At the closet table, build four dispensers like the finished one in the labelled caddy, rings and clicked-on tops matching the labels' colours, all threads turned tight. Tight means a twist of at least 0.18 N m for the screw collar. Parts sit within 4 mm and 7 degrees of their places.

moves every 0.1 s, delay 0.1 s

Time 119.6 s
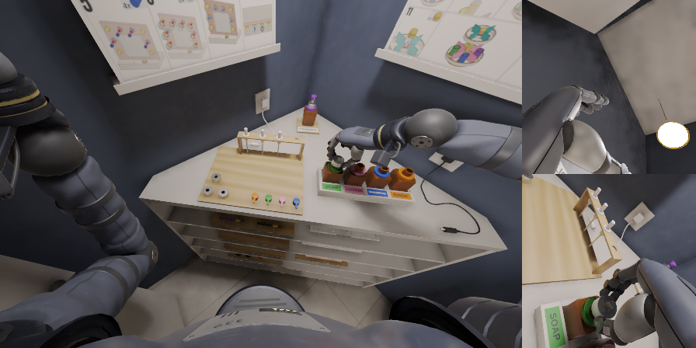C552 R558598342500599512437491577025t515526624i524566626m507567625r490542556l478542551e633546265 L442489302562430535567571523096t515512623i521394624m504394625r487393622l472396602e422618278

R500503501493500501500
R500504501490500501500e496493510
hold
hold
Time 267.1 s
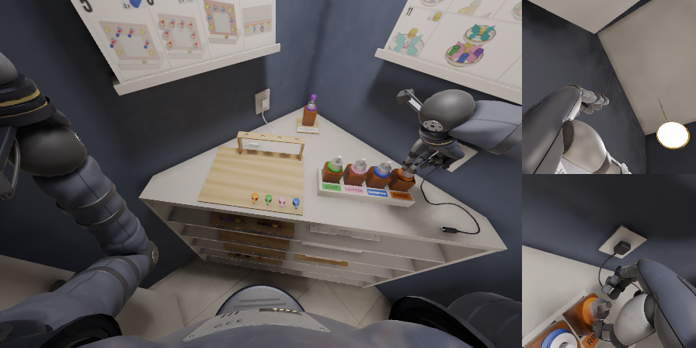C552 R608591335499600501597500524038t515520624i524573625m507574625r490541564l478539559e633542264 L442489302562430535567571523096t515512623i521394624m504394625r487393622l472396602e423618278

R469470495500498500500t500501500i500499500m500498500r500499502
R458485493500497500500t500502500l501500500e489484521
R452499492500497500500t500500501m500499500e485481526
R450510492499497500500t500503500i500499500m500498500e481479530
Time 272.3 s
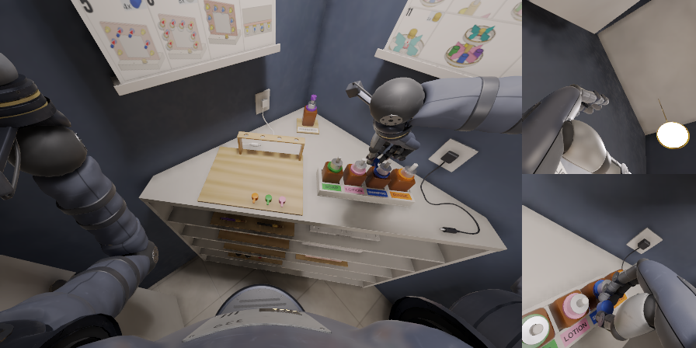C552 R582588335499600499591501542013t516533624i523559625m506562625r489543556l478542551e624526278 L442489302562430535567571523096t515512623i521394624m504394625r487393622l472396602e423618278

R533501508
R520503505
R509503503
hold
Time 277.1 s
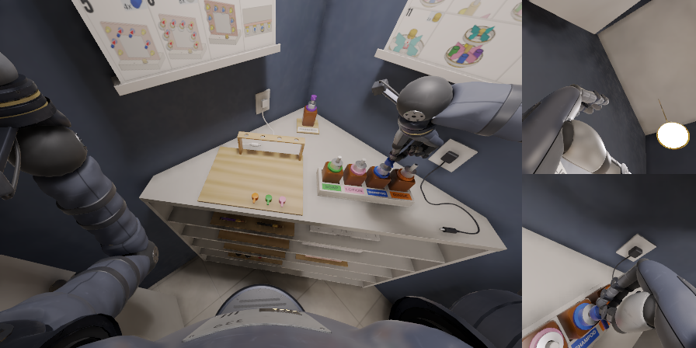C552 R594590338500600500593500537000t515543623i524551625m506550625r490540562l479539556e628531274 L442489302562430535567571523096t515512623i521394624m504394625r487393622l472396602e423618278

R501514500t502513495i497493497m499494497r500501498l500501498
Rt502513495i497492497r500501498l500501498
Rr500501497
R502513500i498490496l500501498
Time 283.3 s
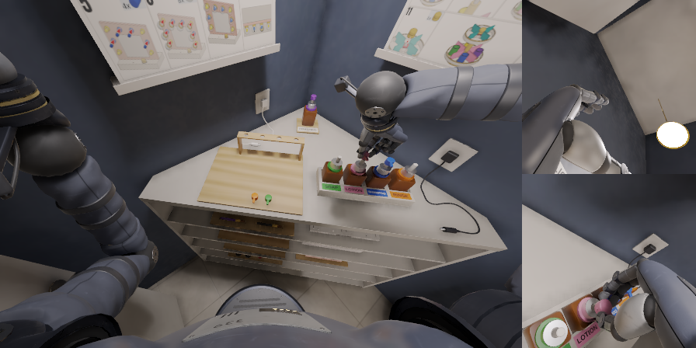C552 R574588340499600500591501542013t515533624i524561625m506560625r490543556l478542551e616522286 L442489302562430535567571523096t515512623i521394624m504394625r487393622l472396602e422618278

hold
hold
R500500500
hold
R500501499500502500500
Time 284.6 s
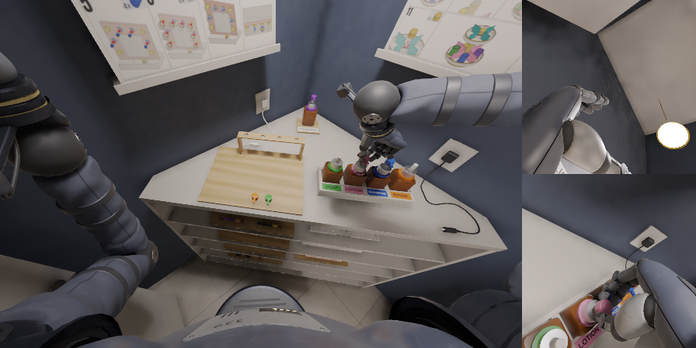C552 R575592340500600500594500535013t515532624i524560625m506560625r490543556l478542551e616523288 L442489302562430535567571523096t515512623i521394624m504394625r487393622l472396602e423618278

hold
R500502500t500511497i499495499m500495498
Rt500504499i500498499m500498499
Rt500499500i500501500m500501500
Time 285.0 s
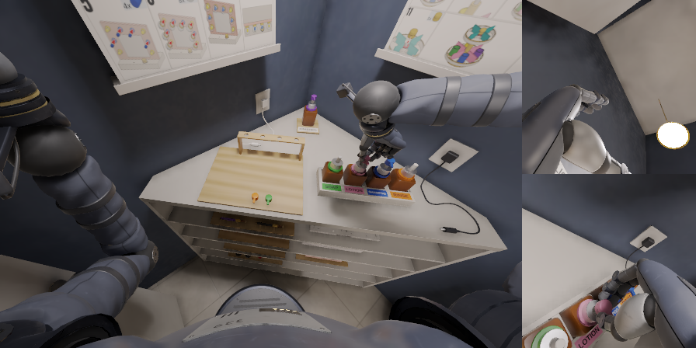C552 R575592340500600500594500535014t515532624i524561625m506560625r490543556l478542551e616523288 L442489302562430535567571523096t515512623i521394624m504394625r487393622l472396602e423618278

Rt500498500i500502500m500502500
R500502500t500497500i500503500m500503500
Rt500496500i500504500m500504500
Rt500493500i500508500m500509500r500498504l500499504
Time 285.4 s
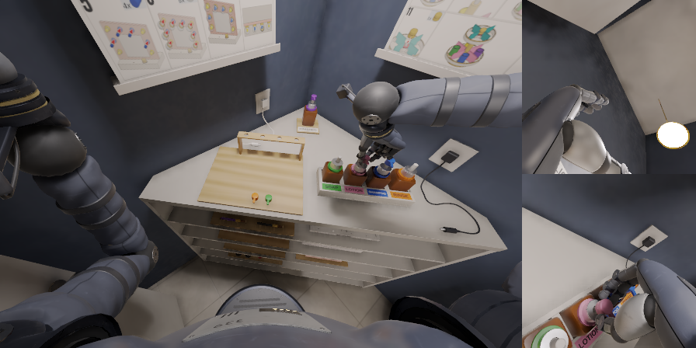C552 R575593339500600500594500535021t514528624i525564625m506564625r490543556l478542551e616524288 L442489302562430535567571523096t515512623i521394624m504394625r487393622l472396602e423618278

Rm500507500l500499503
Ri499504500r500498507l501498506
Rt501499500l500499503
R500496500r500500504l500500503
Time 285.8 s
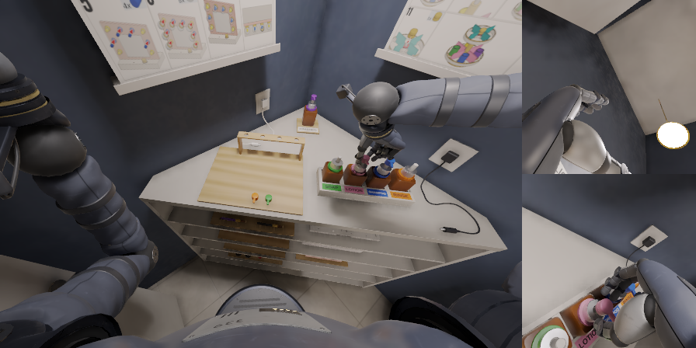C552 R575593339500600500594500535033t515523624i524570625m506571625r490540563l478539557e616524288 L442489302562430535567571523096t515512623i521394624m504394625r487393622l472396602e423618278

R500488500r500500502l500500502
R501486500t500509500i500493500m500492500r500500503l501499503
R504491501t500503500i500500501m500499500r500500502
R505497501500501500500t500508499i500498500m500497499r500500499l501500500
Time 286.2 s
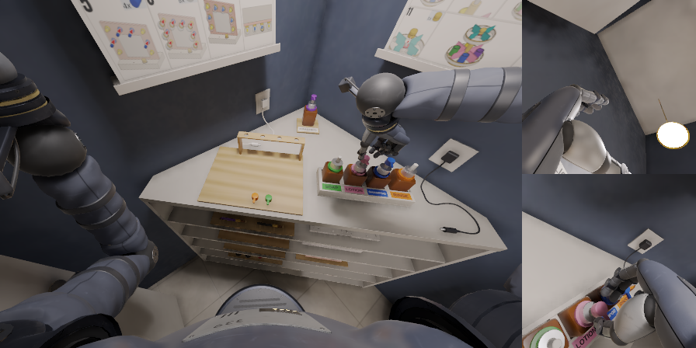C552 R576589340500600500594500535024t515528624i524567625m506566625r490540566l479539560e617522286 L442489302562430535567571523096t515512623i521394624m504394625r487393622l472396602e423618278

R503499501t500504500i500495500m500495500r499500500l500501500
Rm500496500
Rt500503500i500495500m500496500r500500501l500500501
Rt500504500i500495500m500495500
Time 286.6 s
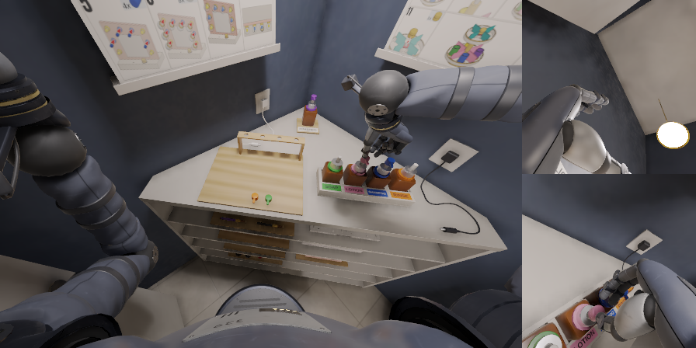C552 R577588340500600500594500534016t515532624i524562625m506563625r490540566l479539560e617523286 L442489302562430535567571523096t515512623i521394624m504394625r487393622l472396602e423618278

Rt500504500i500495500
Rt500504500i500494500m500496500
Rt500504500i500494500m500495500
Rt500504500i500494500
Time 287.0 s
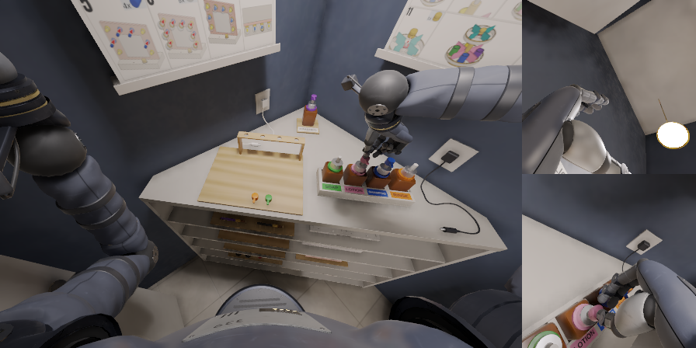C552 R577588340500600500594500534004t515537624i524555626m506557625r490540566l479539560e617523286 L442489302562430535567571523096t515512623i521394624m504394625r487393622l472396602e423618278

Rt500504500i500495500m500495500
Rt500504500m500495500
Rt500501500i499497499m500499500
R500502500t500507498i499496498m500497499r500500499l500500499
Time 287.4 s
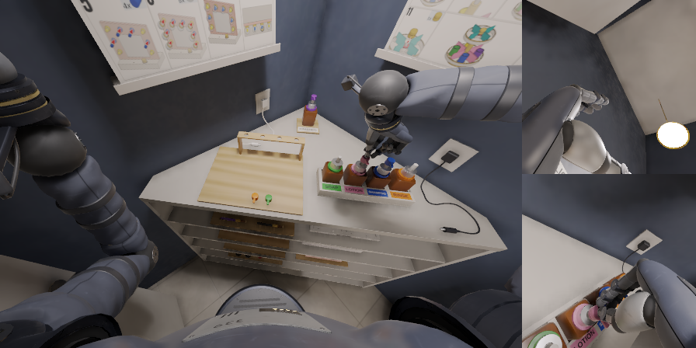C552 R577588340500600500594500534000t515540625i524551626m506552625r490540566l479539560e617523286 L442489302562430535567571523096t515512623i521394624m504394625r487393622l472396602e423618278

R500504500t501512495i498494497m500495497r500500497l500500497
R500507500t501512496l501500497
R500508500t500503499i500498499m500499499r500500497l501501497
R500511499t501507498i499495499m500497499r500500497l501501498
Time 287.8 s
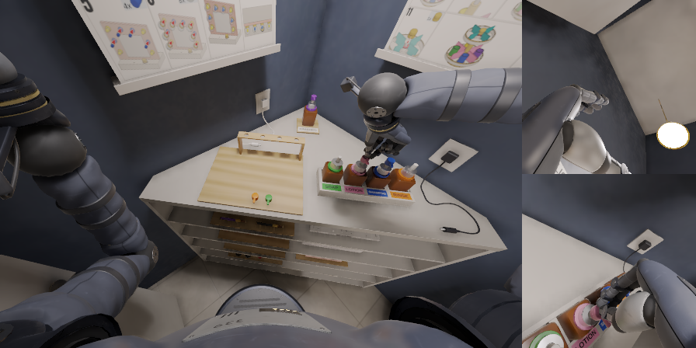C552 R577590340500600501594500534000t515543623i524551625m506551624r490540563l479539557e617523287 L442489302562430535567571523096t515512623i521394624m504394625r487393622l472396602e423618278

R501513500t502513495i498492497m500495497r500500497l500500498
R502513500r500500497l500500498
R502513500r500500497l500500498
Ri497491497m499494498l500501498
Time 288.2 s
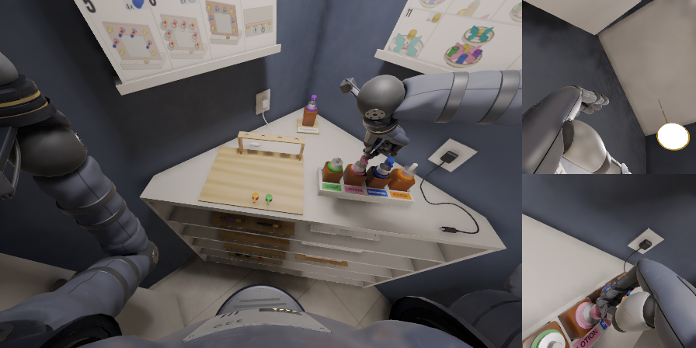C552 R576590341500600501594500534000t515545623i524550625m507551624r490540559l479540554e617524288 L442489302562430535567570524096t515512623i521394624m504394625r487393622l472396602e423618279

Rr500501498l500501498
R503512500
R503506500t501504498i499498499m500501499r500500501l501499501
R502497500t500490501i501511501m500512501r500500504l500499502
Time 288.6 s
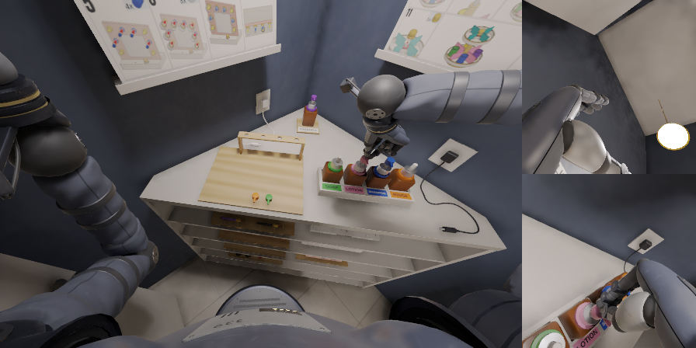C552 R577590340500600501594500534000t515544623i523550626m506551624r490541558l479541552e617523287 L442489302562430535567571524096t515512623i521394624m504394625r487393622l472396602e423618278

R497483499499500500500t500480501i501520500m501519501r500499504l500499505e497489498
R488471497500499500500t500481501m500517501r500500507e493483499
R473476493i500512499l500500502e485483508
R461490490500499500500t500495500r500500502l500500502e476486518
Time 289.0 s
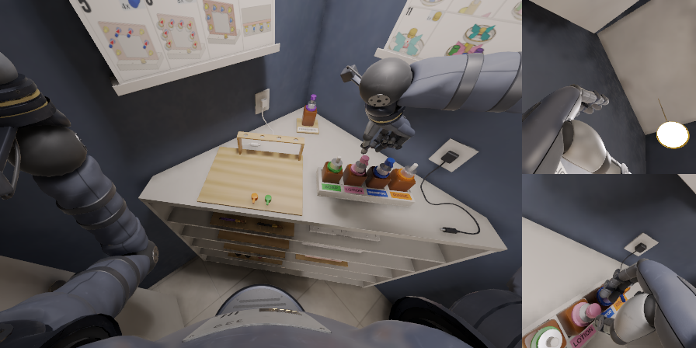C552 R571581339500600500594500535030t515525624i524569625m507570625r491540565l478540557e613518287 L442489302562430535567571523096t515512623i521394624m504394625r487393622l472396602e423618278

R454506490500498500500r499500501e471489524
R453516491500498500500
R453522490500498500500l501500501
R454524489500498500500
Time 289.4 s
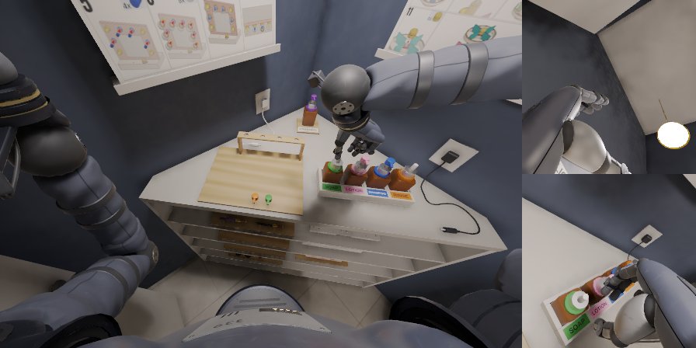C552 R551587334500600501593500537033t515523624i524571625m506571625r490540566l478539559e599515299 L442489302562430535567571523096t515512623i521394624m504394625r487393622l472396602e423618278

R455526489
R456526490500498501500
R456527490e455509523
R456527490500498501500
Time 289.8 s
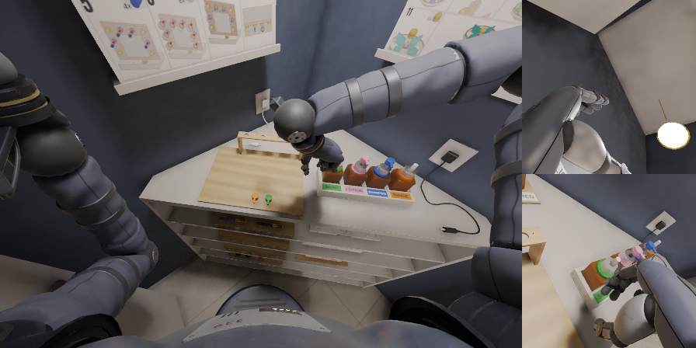C552 R532598330500600501592500540033t515523624i524571625m506571625r490540566l479539559e581519310 L442489302562430535567571523096t515512623i521394624m504394625r487393622l472396602e423618278

R456526489500498500500
R456526490500498500500
R459526491
R464525492500498501500
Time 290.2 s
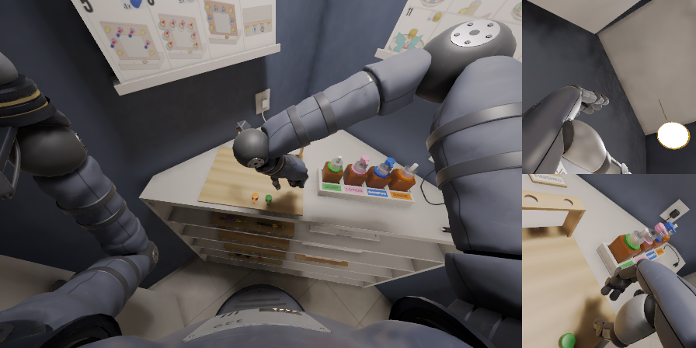C552 R513609326500600501591499542033t515523624i524571625m506571625r490540566l479539559e560526317 L442489302562430535567571523096t515512623i521394624m504394625r487393622l472396602e423618278

R475521494
R486516496
R494508498
hold
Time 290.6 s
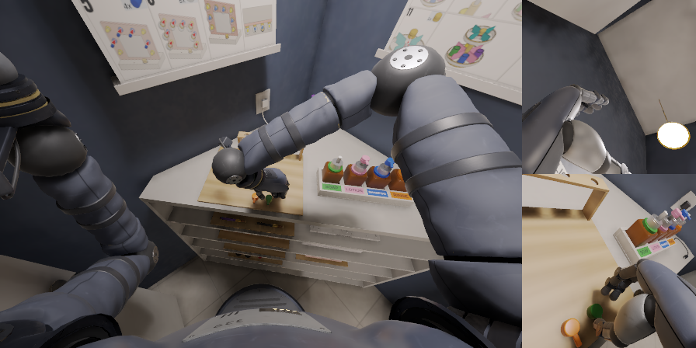C552 R506616324500600501590500543033t515523624i524571625m506571625r490540566l479539559e552532319 L442489302562430535567571523096t515512623i521394624m504394625r487393622l472396602e423618278

R500500500
hold
R500501500t500504500i500496500m500496500
R500505500i500495500
R499510500499500499500t500504500i500495500m500496500
R499513500t500504500i500495500m500496500
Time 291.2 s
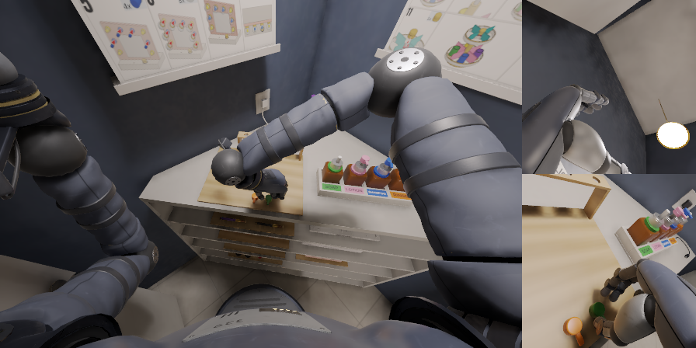C552 R505618324500600501590500543026t515526624i524567625m506568625r490540566l479539559e551533319 L442489302562430535567571523096t515512623i521394624m504394625r487393622l472396602e423618278

R500512500500500500500i500495500m500496500
R500508500t500503500i500495500m500496500
Rt500503500i500495500m500496500
Rt500504500i500495500m500496500
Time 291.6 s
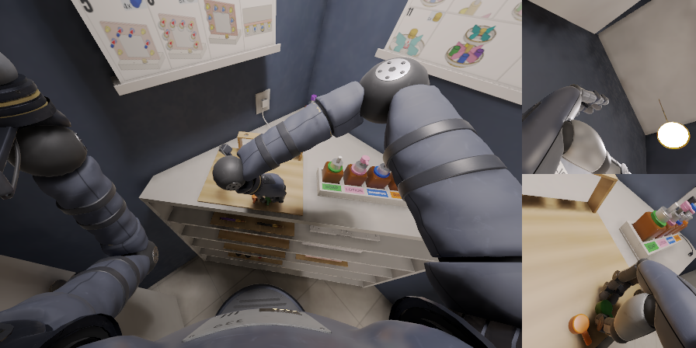C552 R505622324500600500590500543017t515530624i524561626m506563625r490540566l479539559e550536320 L442489302562430535567571523096t515512623i521394624m504394625r487393622l472396602e423618278

Rt500502500i499499500m500499500
Rt501508497i499497498m500498498r500500498l500500499
Rt502515495i499494497m499495497r500500497l500500497
Rt502515495i499493497m499494497
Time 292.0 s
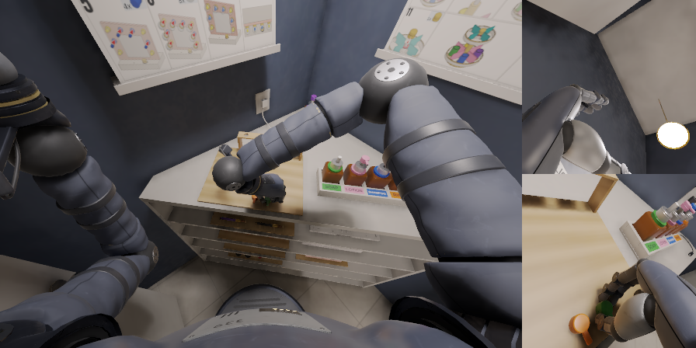C552 R505622324500600500590500543015t515531624i524560625m506562625r490540565l479539558e550536320 L442489302562430535567571523096t515512623i521394624m504394625r487393622l472396602e423618278

Rt501514496i498492498m500493498r500500497l501500498
Rr500500497l501501498
Rl501501498
R500499500r500500497l500500498
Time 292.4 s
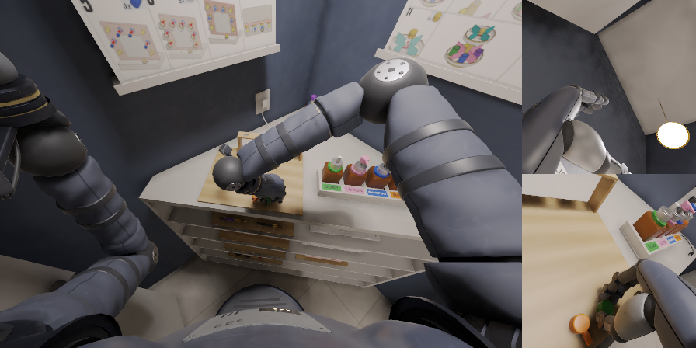C552 R505622324500600500590500543013t515532624i523559625m506562625r490540562l479540555e550536320 L442489302562430535567571523096t515512623i521394624m504394625r487393622l472396602e423618278

R501493501l500500498
R504485502i499493497r500501497l500500498
R515476505
R526470509r500501498l500501498
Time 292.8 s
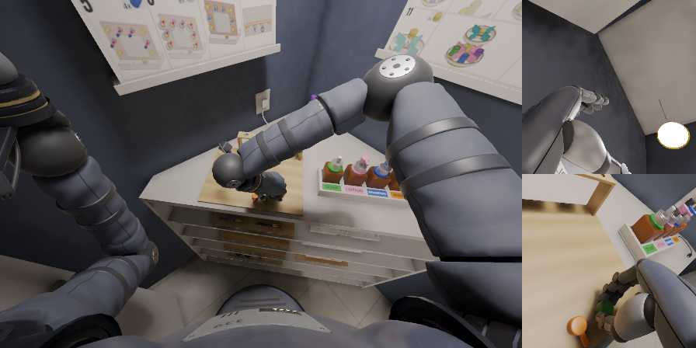C552 R507618325500600500590500543013t515532624i524558625m506561625r490541559l479540553e554531319 L442489302562430535567571523096t515512623i521394624m504394625r487393622l472396602e423618278

R534468512
R539470514
R542473514m499493497r500501499e544479485
R542474515
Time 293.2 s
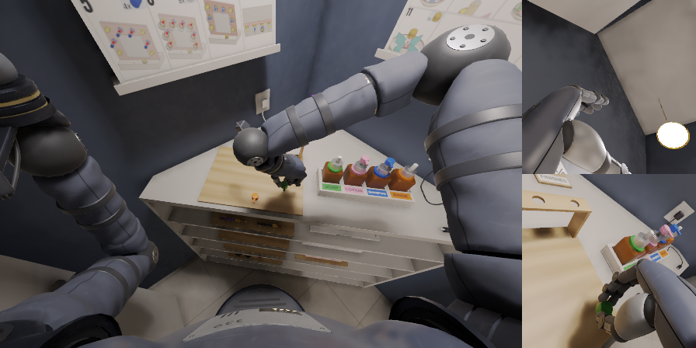C552 R521605330500600500590500543013t515532624i524558625m506561625r490541557l478541551e572522314 L442489302562430535567571523096t515512623i521394624m504394625r487393622l472396602e423618278

R542474515
R543475515r500501499
R543476515
R543478515
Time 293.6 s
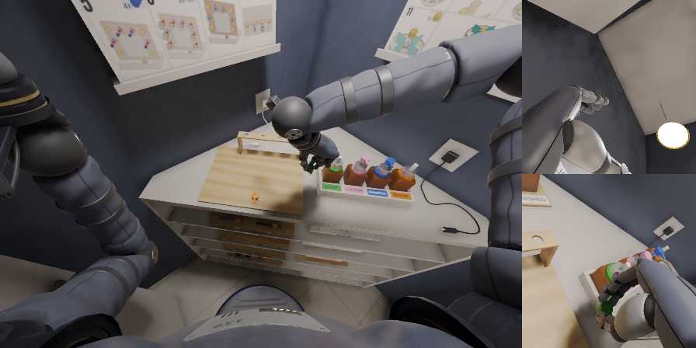C552 R540594336500600500590500543012t515532624i524558625m506561625r490542556l478541551e591517305 L442489302562430535567571523096t515512623i521394624m504394625r487393622l472396602e423618278

R540482515
R534489513
R523498509e515500489
R513506504
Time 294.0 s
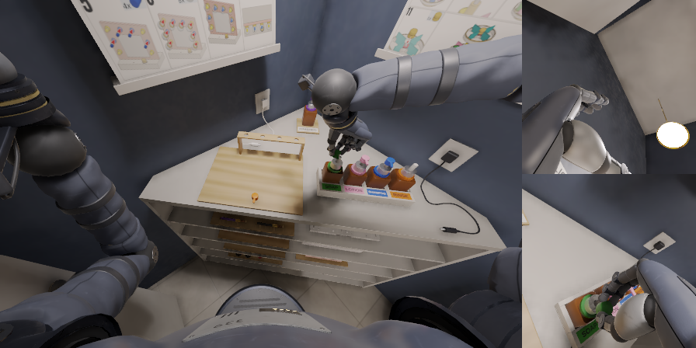C552 R556587342500600500590500543012t515532624i524558625m506561625r490543556l478541551e603517297 L442489302562430535567571523096t515512623i521394624m504394625r487393622l472396602e423618278

R505505502
hold
R499500500t500513496i499495498
hold
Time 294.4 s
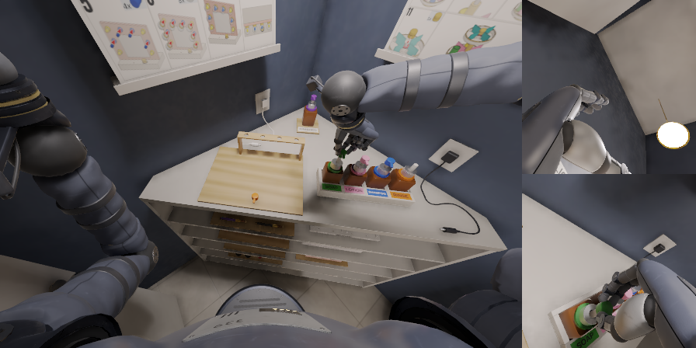C552 R558589343500600500590500543012t515532624i524558625m506561625r490543556l478541551e603518297 L442489302562430535567571523096t515512623i521394624m504394625r487393622l472396602e423618278

hold
hold
R499502500500501500500
R497504500500502500500
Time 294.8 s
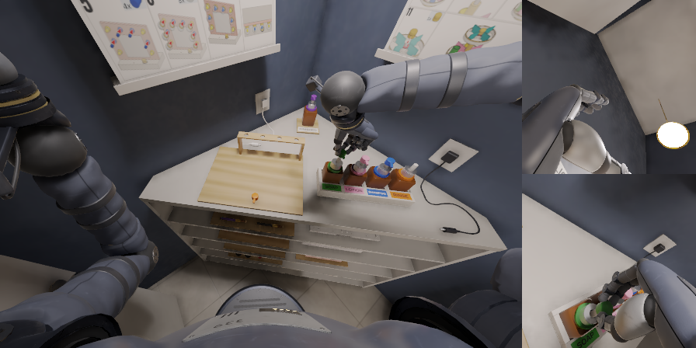C552 R558589343500600500590500543012t515532624i524558625m506561625r490543556l478541551e603518297 L442489302562430535567571523096t515512623i521394624m504394625r487393622l472396602e423618278

R498506500
R499506500500501500500
hold
R500503500
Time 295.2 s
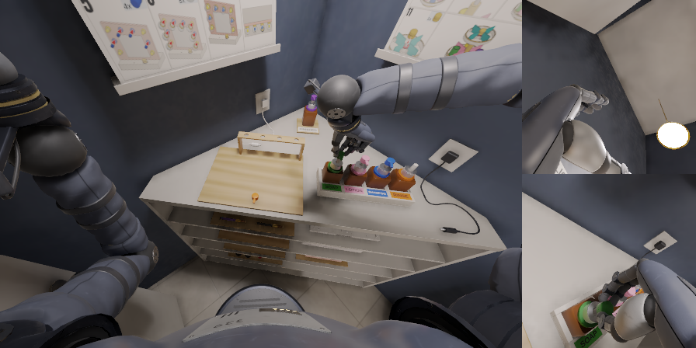C552 R557591343500600500591500541012t515532624i524558624m506561625r490543556l478541551e602518299 L442489302562430535567571523096t515512623i521394624m504394625r487393622l472396602e423618278

hold
hold
Rt500510497i499497499m500495498
R500504500t500503499i500499500m500498499
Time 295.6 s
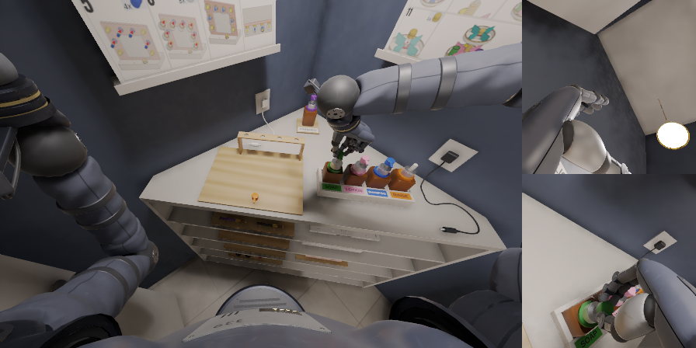C552 R557591343500600500591500541013t515532624i524558624m506561624r490543556l478541551e602518299 L442489302562430535567571523096t515512623i521394624m504394625r487393622l472396602e423618278

Rt500499500i500501500m500501500
Rt500498500i500502500m500502501
Rt500498500i500504500m500504501
Rt500497500i500504500m500504500
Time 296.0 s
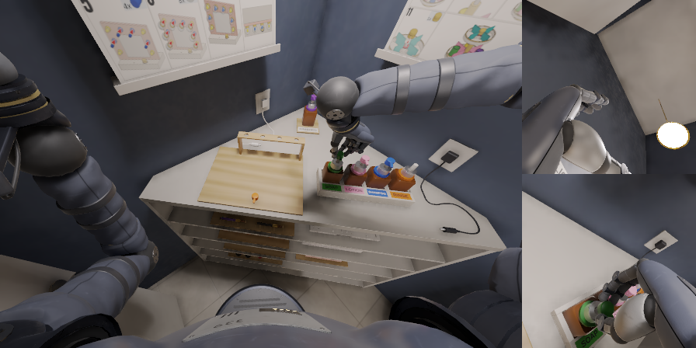C552 R557592343500600500591500541018t515529624i524560625m506564625r490543556l478541551e602519299 L442489302562430535567571523096t515512623i521394624m504394625r487393622l472396602e423618278

Rt500493500i500509500m500507500r500500503l500500503
Rt500495500r500499504l500499503
Ri500506501r500498507l501498506
R500499500m501501500r500499504l500499503
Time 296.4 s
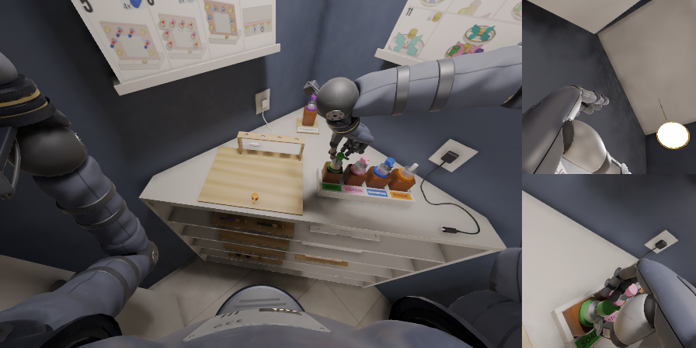C552 R557592343500600500591500541031t515523624i524569625m506570625r490541561l478540555e602519299 L442489302562430535567571523096t515512623i521394624m504394625r487393622l472396602e423618278

R500495500r500501503l500500503
R501490500t500504500i500496500m500497500r500499504l500499503
R504491499t501510500i500495500m500490500l501499503
R507495499i500495500
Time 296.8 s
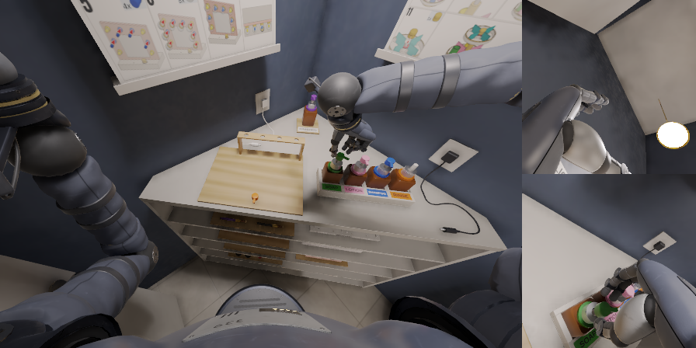C552 R558589343500600500591500541024t515527624i524567625m506567625r490540566l478539559e603518298 L442489302562430535567571523096t515512623i521394624m504394625r487393622l472396602e423618278

Rt500503500i500495500m500495500
Rt500502500i500495500m500498500
R500500500t500501500i500498500r500500499
Rt500506499i499497499m500496499r500501498l500501498
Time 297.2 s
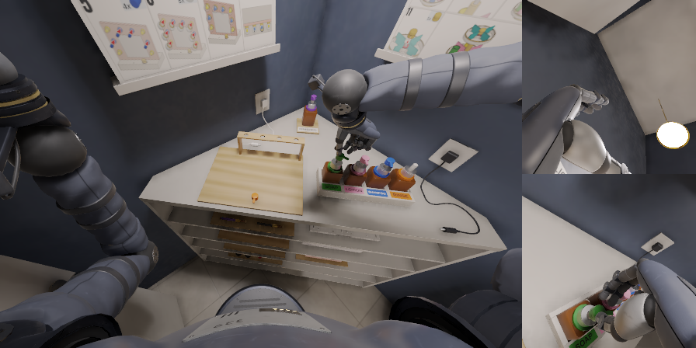C552 R559589343500600500591500541014t515532624i524562626m506561625r490540566l479539559e604518297 L442489302562430535567571523096t515512623i521394624m504394625r487393622l472396602e423618278

Rt500503500i500495500m500495500r500501500l500501500
Rt500503500r500500501l500500501
Rt500502501i500496500m500496501
Rt500503501i500494500m500495500
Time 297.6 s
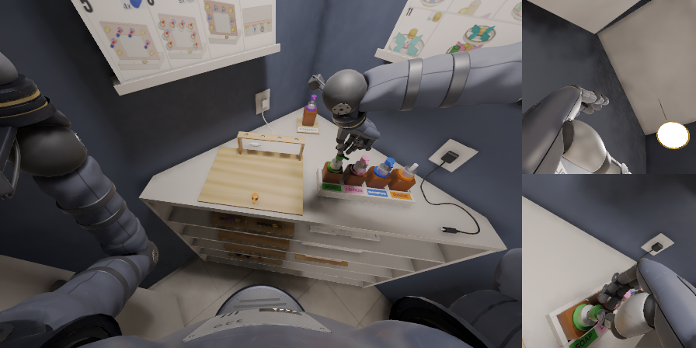C552 R559589343500600500591500541005t515536624i524557625m506556625r490540566l479539560e604518297 L442489302562430535567571523096t515512623i521394624m504394625r487393622l472396602e423618278

Rt500503500m500495500
Rt500505500i500495500
Rt500502499i500498499m500499499
R500501499t500507497i499496498m500497498r500500498l500500499
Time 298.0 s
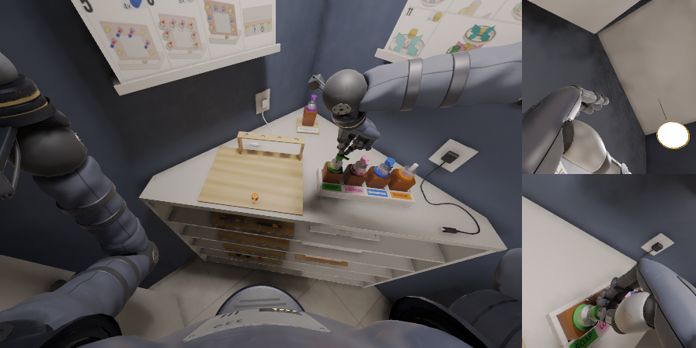C552 R559589343500600500591500541000t516540624i524551626m506551625r490540566l479539560e604518297 L442489302562430535567571523096t515512623i521394624m504394625r487393622l472396602e423618278

R500503499t501513495i498493497m499493497r500500497l501500497
R500506500t501512496m499494498
R500507500t500503500i500498500m500499500r500500497l501501497
R500509500t500504499i499497499m500498499r500500497
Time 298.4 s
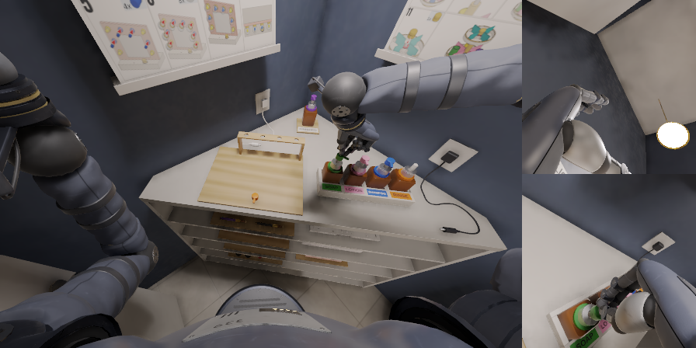C552 R559590343500600501591500541000t515543623i524551625m506549624r491540563l479539557e604518297 L442489302562430535567571523096t515512623i521394624m504394625r487393622l472396602e423618278

R501512500t501510497i498494498m500496498r500500497l500500498
R501513500t501514495i498492497m500494497r500500497l500500498
Rl500500498
Rr499501497l500501498
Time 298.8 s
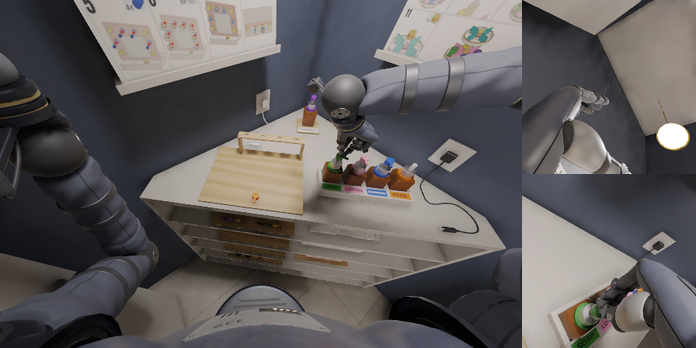C552 R559590343500600502591499541000t516544623i524550625m507549624r491540559l479540554e604519298 L442489302562430535567571524096t515512623i521394624m504394625r487393622l472396602e423618279

R502513501l500501498
hold
R502509501t501509496i498495498m499496498
R502502501t500497499i500504500m500506500r500500503l501499502
R498493500t499484501i501515501m501517501r500499504l500499504
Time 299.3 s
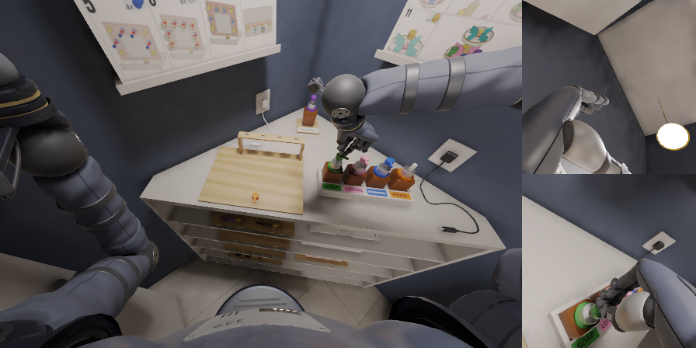C552 R559590343500600501591500541000t516544623i524551626m507549624r490541557l479541552e605519298 L442489302562430535567571524096t515512623i521394624m504394625r487393622l472396602e423618278

R490483498t499479501i499514499m501520501r500500507l501498504
R477483494500502500500i500515500m499515501l501498503
R463495490500504500500i499509500l501499503e469489516
R454509488500504500500m499502500r500500502l500500502
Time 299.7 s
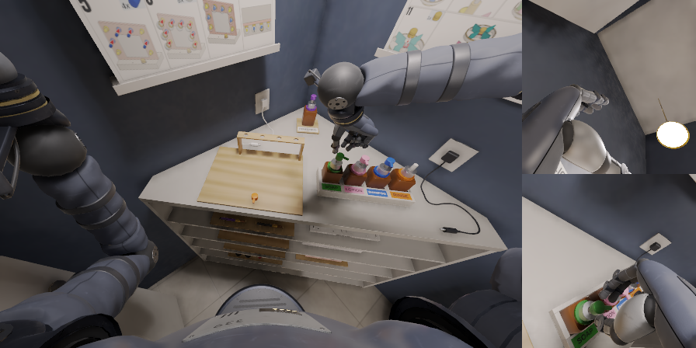C552 R552585341500600500592500539030t515524624i524568625m507570625r490540565l479538557e597515301 L442489302562430535567571523096t515512623i521394624m504394625r487393622l472396602e422618278

R452519488500504500500
R453523488500504500500l500501501
R454525488500504500500
R454525487500504500500
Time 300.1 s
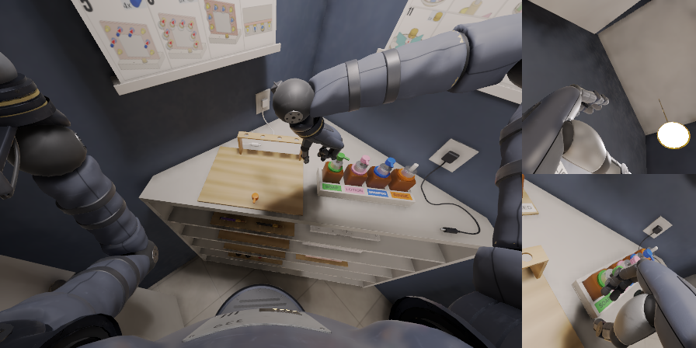C552 R532593336500600500594499534033t515522624i524570626m506571625r490540566l479539559e577517311 L442489302562430535567571523096t515512623i521394624m504394625r487393622l472396602e423618278

R454526487500504501500
R454526488500504501500e452516513
R455526488499504501500e450516509
R457525488500504500500e453518506
